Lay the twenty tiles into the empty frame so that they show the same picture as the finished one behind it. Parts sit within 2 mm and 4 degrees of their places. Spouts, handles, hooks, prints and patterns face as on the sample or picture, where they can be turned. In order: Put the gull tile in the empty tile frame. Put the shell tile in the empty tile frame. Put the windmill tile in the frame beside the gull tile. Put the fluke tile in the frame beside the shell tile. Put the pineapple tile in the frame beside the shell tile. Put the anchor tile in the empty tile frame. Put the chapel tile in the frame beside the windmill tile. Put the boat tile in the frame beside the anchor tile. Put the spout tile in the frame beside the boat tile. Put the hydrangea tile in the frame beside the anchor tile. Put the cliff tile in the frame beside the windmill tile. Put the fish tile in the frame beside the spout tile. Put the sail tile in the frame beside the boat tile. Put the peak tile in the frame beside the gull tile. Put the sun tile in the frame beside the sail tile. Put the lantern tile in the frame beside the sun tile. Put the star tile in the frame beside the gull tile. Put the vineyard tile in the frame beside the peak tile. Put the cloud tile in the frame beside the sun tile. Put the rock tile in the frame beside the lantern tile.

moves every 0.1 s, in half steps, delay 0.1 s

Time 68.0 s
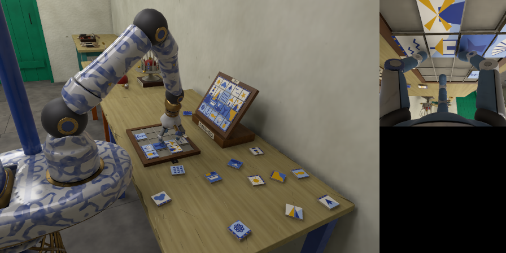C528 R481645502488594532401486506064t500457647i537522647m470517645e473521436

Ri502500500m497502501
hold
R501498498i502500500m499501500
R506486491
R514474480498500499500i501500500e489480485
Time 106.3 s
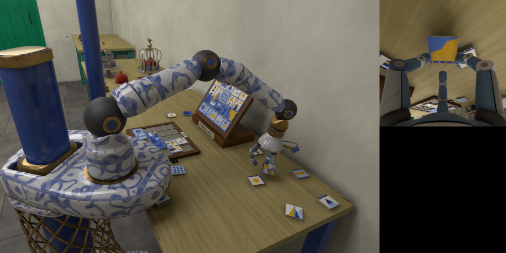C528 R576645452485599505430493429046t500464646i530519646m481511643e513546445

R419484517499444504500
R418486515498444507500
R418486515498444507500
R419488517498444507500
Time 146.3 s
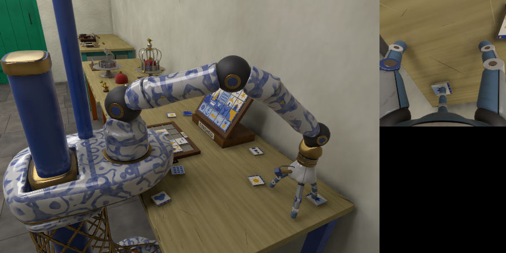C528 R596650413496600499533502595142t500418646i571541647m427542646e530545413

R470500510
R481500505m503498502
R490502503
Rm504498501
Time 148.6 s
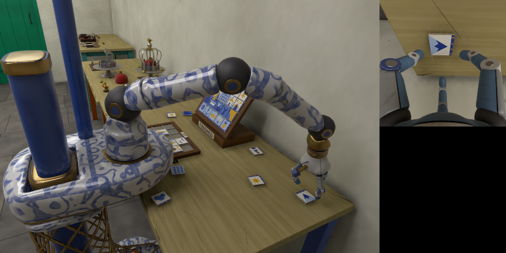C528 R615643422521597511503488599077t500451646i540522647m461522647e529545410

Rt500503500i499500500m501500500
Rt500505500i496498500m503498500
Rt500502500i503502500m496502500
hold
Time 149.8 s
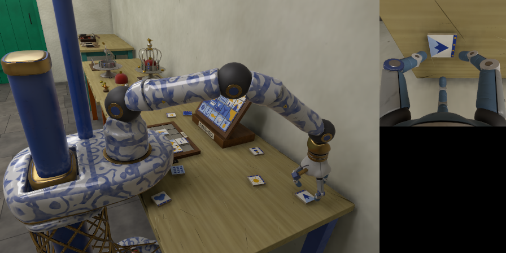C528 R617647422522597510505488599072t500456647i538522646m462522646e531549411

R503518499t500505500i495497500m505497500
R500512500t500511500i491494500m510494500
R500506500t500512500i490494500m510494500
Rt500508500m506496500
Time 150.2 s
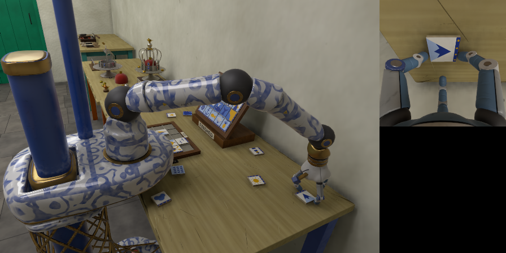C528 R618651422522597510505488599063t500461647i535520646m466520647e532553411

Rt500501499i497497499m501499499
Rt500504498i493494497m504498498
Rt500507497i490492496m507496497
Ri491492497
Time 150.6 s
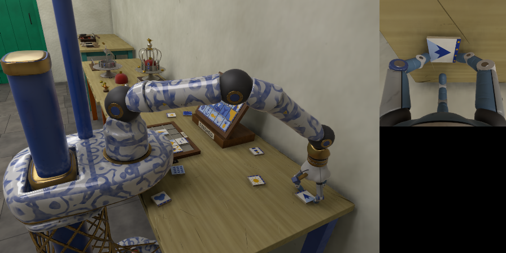C528 R618651422522597510505488599054t500464646i531520646m472516646e532553411

Rt500510498i490491497m506497498
R496494505502502501500i491490497
R487482510502506501500
R471470521501512498500i492488497m501499500
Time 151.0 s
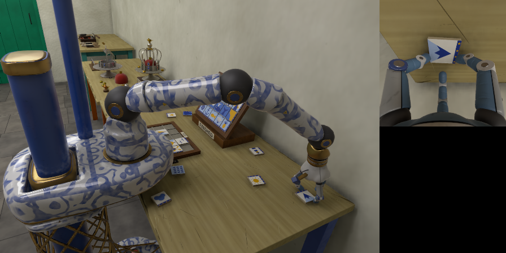C528 R617651422521597510506488599047t500465646i529521646m479512643e532553411

R448468534501518498500
R431470546500524500500
R420474552500528500500
R414478557500530500500
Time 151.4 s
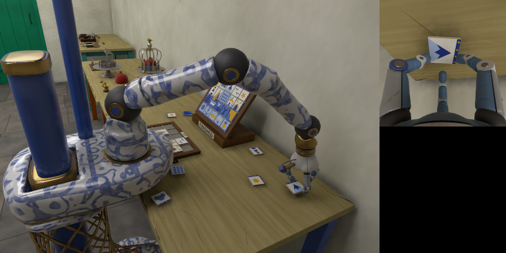C528 R608645429524597508518487598046t500465646i530520646m480511643e527538415

R410482560500532500500
R412486562500532500500i493487497
R412488562500532500500
R412490560500532500500
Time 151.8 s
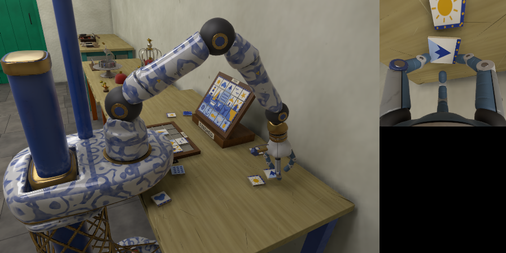C528 R590642441527596503539486591046t500465646i530520646m480511643e518522429

R412492560499532502500
R412494560497532501500
R412494562498532499500
R412494562498532499500
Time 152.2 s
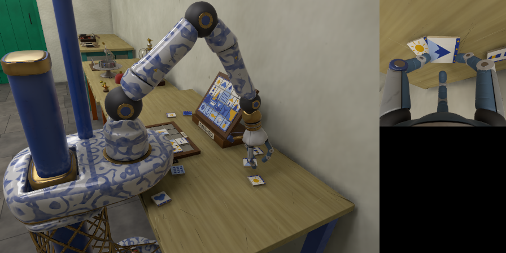C528 R571640454527596496560486579047t500465646i531519646m480511643e507514448

R412494562500532500500
R412496562500532500500
R412498562498532499500
R412498562498532499500
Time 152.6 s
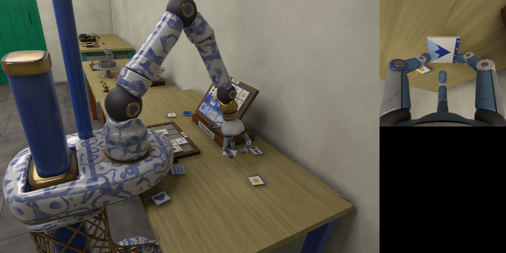C528 R552639467527596490576485563047t500465646i531519646m480511643e491511465

R412498562498532499500
R412500562498532499500
R412500562498532499500
R412502562500532500500
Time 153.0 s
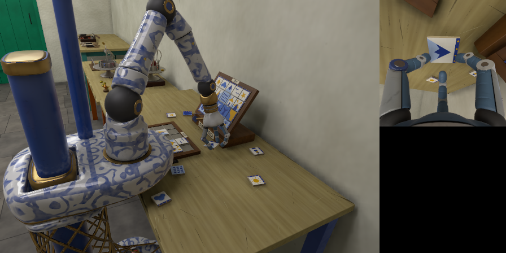C528 R536639478525595484587485546047t500465646i531519646m480511643e474512478

R414502561500532500500
R414504561498532499500
R413504563498532499500
R417504558500530500500
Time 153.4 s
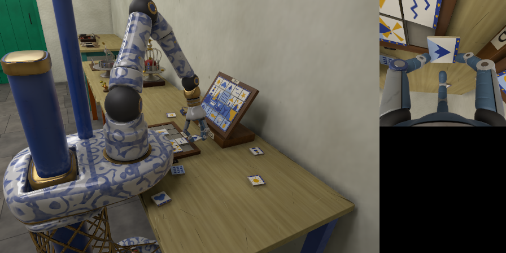C528 R514639493521595477596484522047t500465646i531519646m480511643e458514485

R423506554499528502500
R436508544499524502500
R450510536500518500500
R465508523500512500500
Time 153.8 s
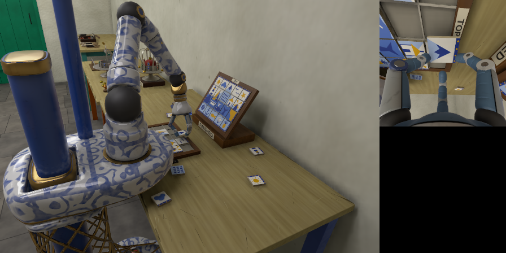C528 R498641504516595472599484501047t500465646i531519646m480511643e448519489

R482506512502506501500
R494504504
R500502500
hold
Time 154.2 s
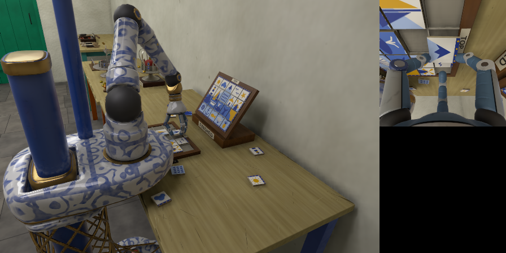C528 R493642507514595472599484496047t500465646i531519646m480511643e445520491

hold
R500500500
Ri493487497
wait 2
R502506501507498505500
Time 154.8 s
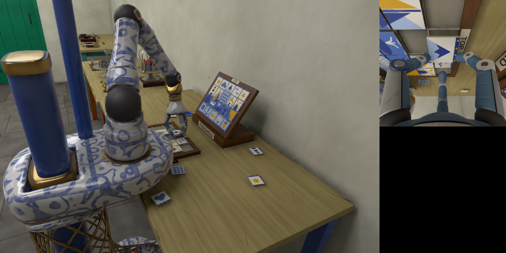C528 R493643507514595472599484496047t500465646i532518646m480511643e445520491

R504512501512496509500
R504514501i490489496
R502514501504498501500t500507498i492492497
R499512502t500502499i498497499
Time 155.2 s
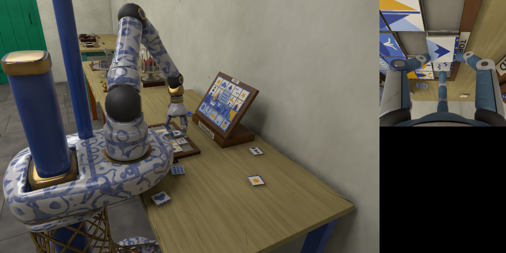C528 R494645508511597477599488497047t500465646i532518647m480511643e449520490

R500508500t500499500i501500500
R500504500t500499500i502500500m499501500
Rt500499500i502500500m498501500
Rt500498500i503500500m497502500
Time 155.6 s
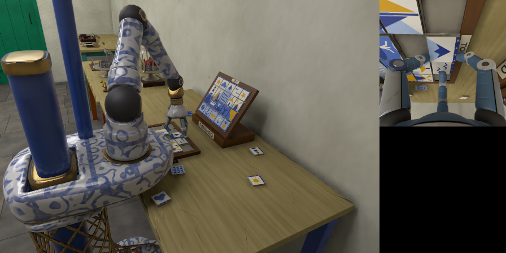C528 R494647508511597477599488497049t500463647i533519647m480511643e449521491

Rt500495500i506502500m492505501
R500498500t500493500i508504500m486508503
Rt500495500i508505500m487508503
R500498500t500498500m490506502
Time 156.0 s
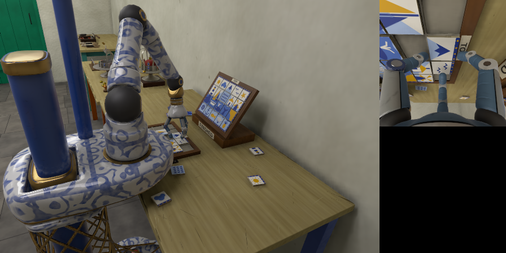C528 R493647508511597477599488497061t500458647i538521647m473516644e449521491

Ri502502500
Ri499500500
Ri497499500m498501500
R501498498i496498500
R508488490500496500500
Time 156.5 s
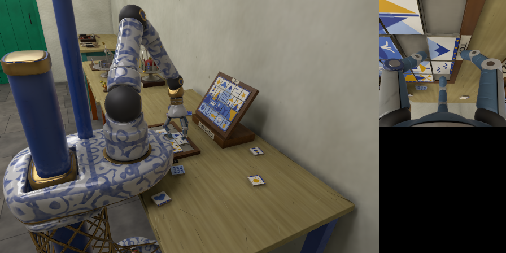C528 R493647508511597477599488497073t500456647i541524647m463521646e449520491

R520476482502490501500
R541474466502480501500
R557478451501472503500
R571482439501468503500
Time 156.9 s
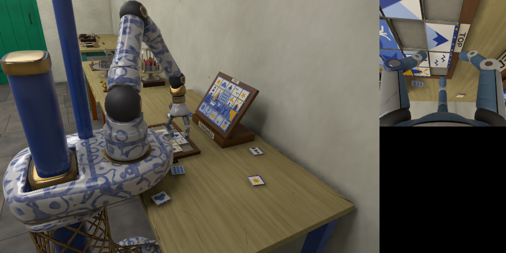C528 R498643504513597479599488505072t500456647i538522647m462522646e452516487

R577484433502464501500
R580490432502462501500
R580494432501462503500
R582496431501462503500
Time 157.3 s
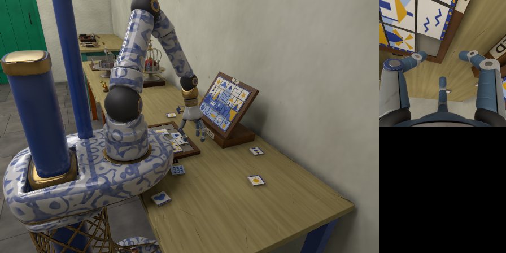C528 R512640493516597484596489526072t500456647i538522647m462522646e465511480

R581496430503462503500
R580496432503462503500
R580498432502462501500
R582500433502462501500
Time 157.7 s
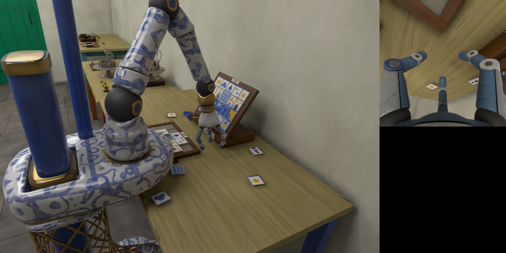C528 R529639478517598490585491552072t500456647i538522647m462522646e481508468

R580502432501462503500
R582504431501462503500
R583504429501462503500
R583506429501462503500
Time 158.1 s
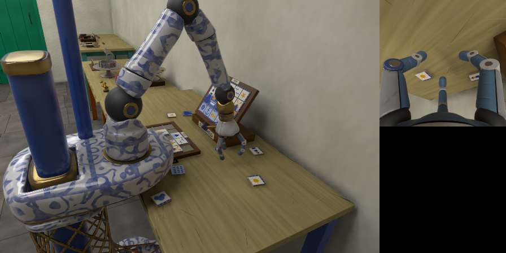C528 R548640463517598496565492576072t500456647i538522647m462522646e496509453

R582506431501462503500e556524427
R576508437501464503500
R568510445499468502500
R556510455499474502500
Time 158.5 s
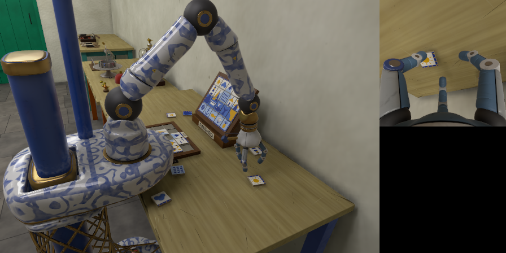C528 R564641450515599501545492589072t500456647i538522647m462522646e509514438

R543510467500482500500
R524508482500490500500
R512506492
R505504498501498498500
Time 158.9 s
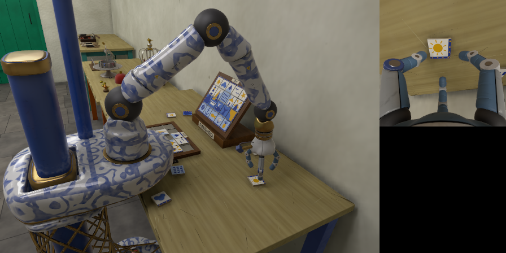C528 R575643441513599503529493596072t500456647i538522647m462522646e515519430

hold
R500500500500500500500
hold
hold
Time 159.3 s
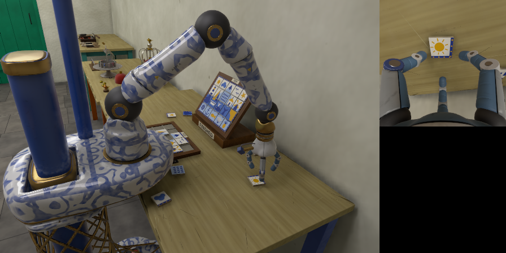C528 R576644441514599503528493596072t500456647i538522647m462522646e515519429

R504508500
R511518500
R515526499
R515528499
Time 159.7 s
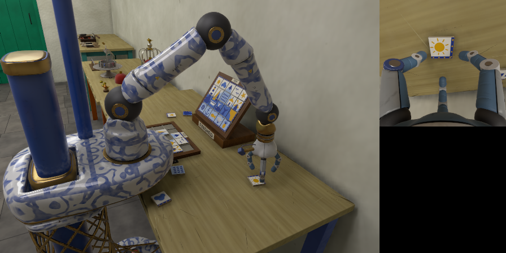C528 R576645441513599503528493596072t500456647i538522647m462522646e517521429

R511526498
R505524498t500503500i498499500m502499500
R503516499t500508500i493496500m507496500
R500508500t500512500i490494500m510494500
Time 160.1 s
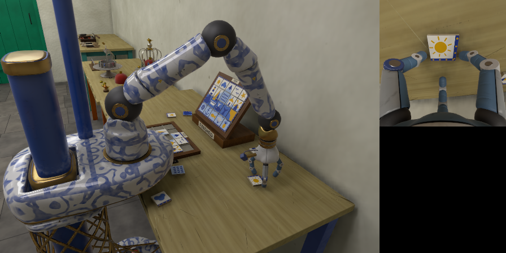C528 R579651441513599503528493596071t500457647i538522647m462522646e520526430

Rt500512500i490494500m510494500
Rt500502500i494496500m504498500
Rt500498500i501500500m504498501
Rt500504499i496497499m502499500
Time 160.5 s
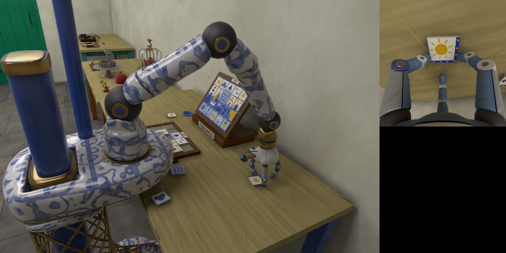C528 R579652441513599503528493596055t500465647i533520647m472516646e521526429

Rt500510498i492495498m506496498
Rt500513497i488492497m509495496
R499500502i487491497
R493490508i489490497m505497498
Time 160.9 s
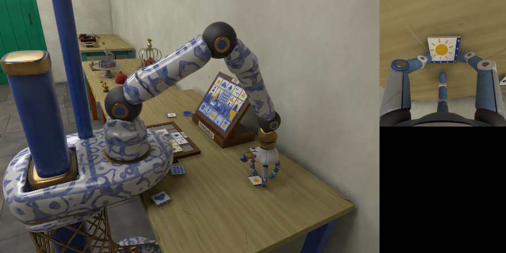C528 R579652441513599503528493596049t500467647i532521647m478513645e521526429

R483476515t500509497
R465468529500498500500i491487497
R448466544
R433470558499496502500
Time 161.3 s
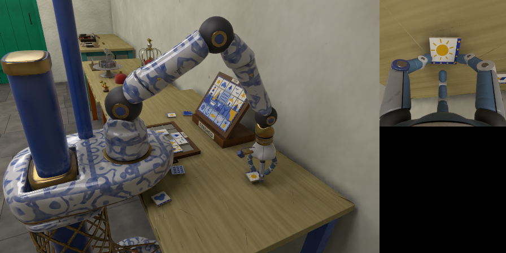C528 R575648444514599503527493596044t500468647i531522647m482510643e518522432

R423476565499494502500
R421480570499494502500
R421484572499496502500
R421488570499496502500i492486496
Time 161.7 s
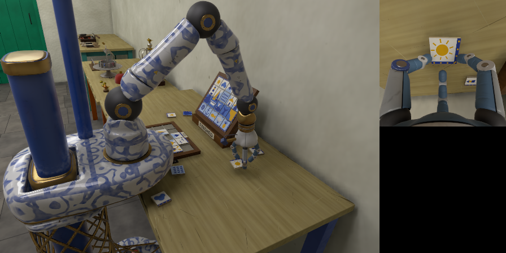C528 R560643457513599503524494597044t500467647i531522647m482510643e508514440

R421490570501494503500
R424490574
R424492575500496500500
R424492575500494500500
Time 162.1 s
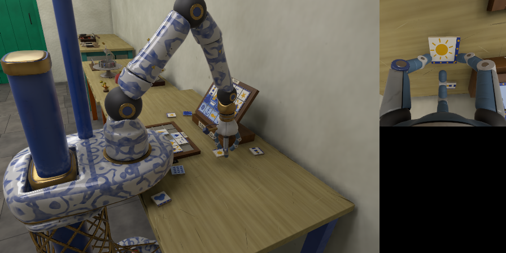C528 R543641473513599504521493598045t500467647i532521647m482510643e499509450

R425494576500494500500
R428496575500496500500
R429496578501496498500
R428496580503494499500
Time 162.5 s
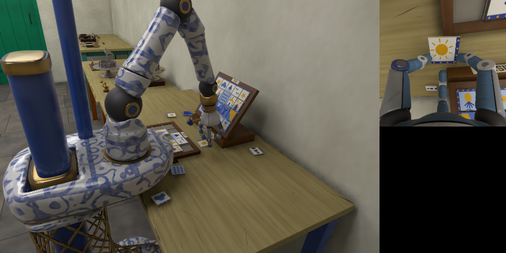C528 R527640489513599504517494598045t500467647i532521647m482510643e488507461

R430498580503494499500
R432500581501494498500
R431500583501494496500
R433500584503496497500
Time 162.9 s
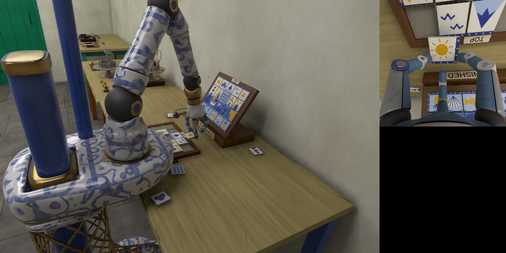C528 R513639506515599505513493599045t500467647i532521647m482510643e477507470

R435502584503496497500
R435504584501494496500
R437504585502494494500
R442506578504496495500
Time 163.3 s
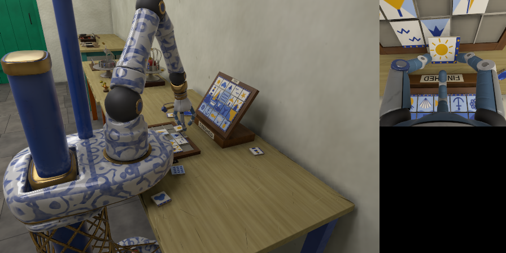C528 R500640522517598507511491599045t500467647i532521647m482510643e466511480

R447508570503496497500
R459508555503496499500
R471508540503496499500
R482508523
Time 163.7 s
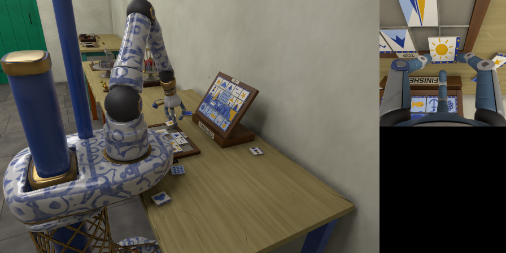C528 R487641539520598509507489599045t500467647i532521647m482510643e457516487

R491506512501500498500
hold
hold
hold
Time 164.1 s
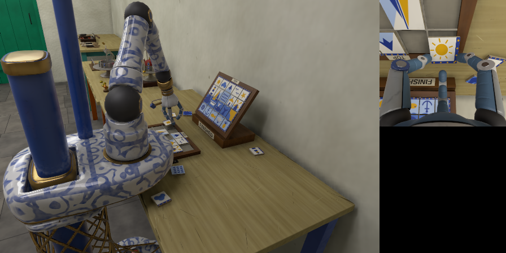C528 R485643542521597510506489599045t500467647i532521647m482510643e455518489

hold
hold
R501506496500500506500
R503514493500500511500
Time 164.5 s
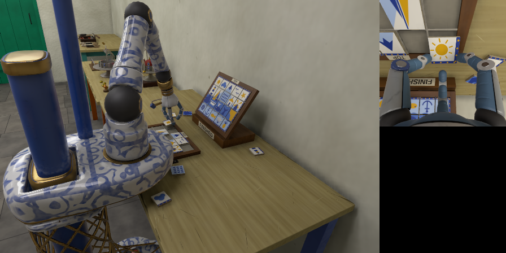C528 R485643542521597510506489599045t500467647i532521647m482510643e455518489

R504516495
R501514498501500503500t500507498i492492497
R498510499t500502499i498497499
R499508497t500499500i501500500
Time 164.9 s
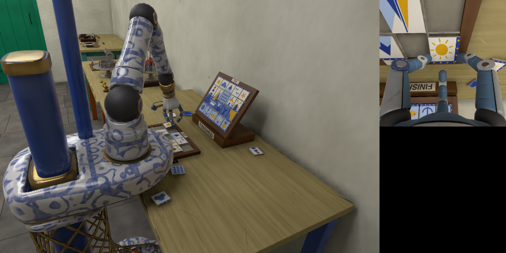C528 R485646542516598510506489599045t500467647i532521646m482510643e459519489

R498506499t500499500i501500500m499501500
Rt500498500i502500500m498501500
Rt500498500i502501500m497502500
R501498498t500495500i505502500m492505501
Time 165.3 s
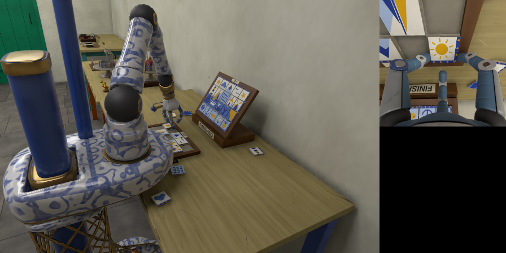C528 R485647542516598510506489599049t500464647i534522647m481511643e459520490

R501496498t500492500i508503500m484509503
Ri506502500m485509503
R500498500i502500500m488507502
Ri499498500
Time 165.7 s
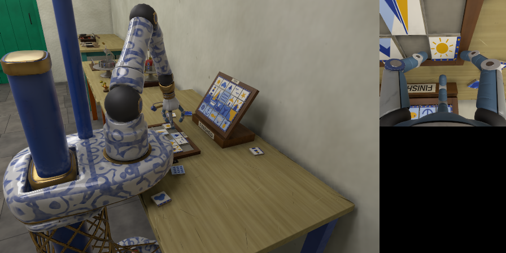C528 R485647541516598510506489599070t500457647i541524647m467519646e459519490

Ri497498500
Ri498498500
R501498498
R506488490
R514478475
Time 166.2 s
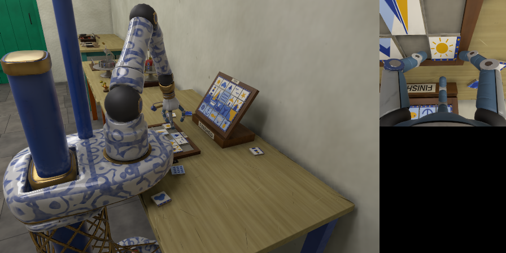C528 R485647541516598510506489599071t500456647i539522647m463522646e459519490

R524474454499502502500
R535476436
R545478423499504502500
R551482413
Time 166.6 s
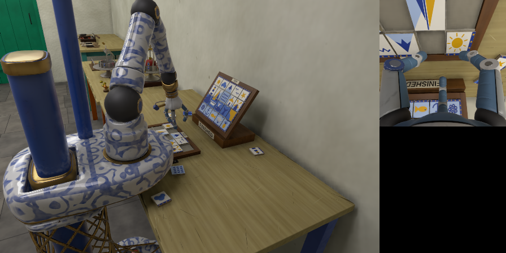C528 R490642533516598510507489599071t500456647i539522647m463522646e463513483

R552486409498504499500
R551488406
R551490408497504501500
R554492410
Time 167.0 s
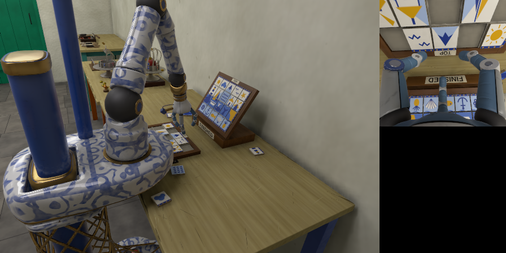C528 R501639514516598510510489599071t500456647i538522647m463522646e469507473

R556494410497504501500
R558494411497504501500
R563496415497504501500
R571498422497504501500
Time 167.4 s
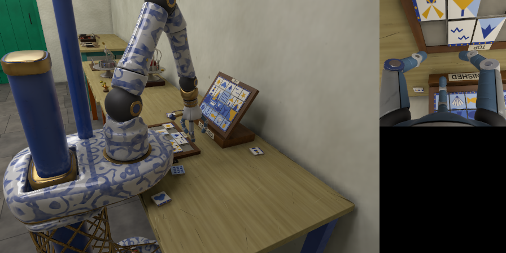C528 R512637495515599508512490599071t500456647i538522647m463522646e478503462

R580500432497504501500
R588502444497504501500
R597504460e552520477
R601504477498504499500
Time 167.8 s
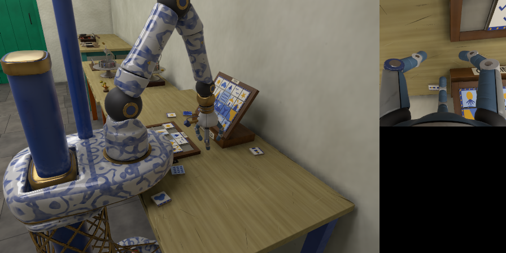C528 R529637480514599507515491598071t500456647i538522647m463522646e490504452

R603506495
R604508508500504500500
R603508521500504500500
R602508529
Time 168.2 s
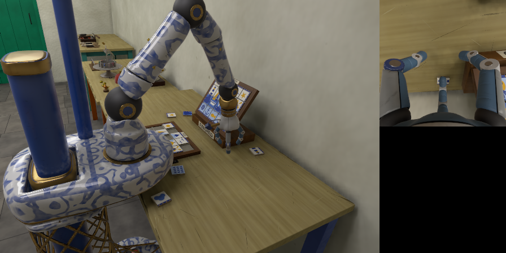C528 R551639478513599505517492598071t500456647i538522647m463522646e501511450

R600510536499502497500
R596510541501504498500
R587510542
R577510539500502500500
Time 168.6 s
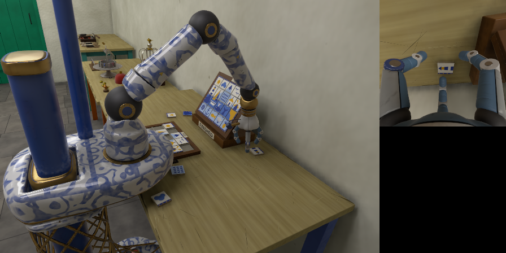C528 R572641485513599505520493598071t500456647i538522647m463522646e512522453

R563510531
R546510524
R528508515
R514506508
